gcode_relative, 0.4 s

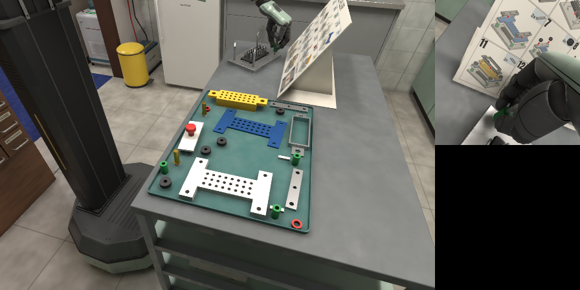R 566 512 939, 1 -3 -100, 98 -18 2, 7, tips 20 42 148, 31 67 150, 8 69 150, -13 52 68. Camera 703 -604 1370, -24 70 -68, 94 34 1

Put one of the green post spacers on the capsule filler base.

G91 G1 X0.3 Y0.4 Z-14.3 A0.0 B0.0 C0.0 S0.0
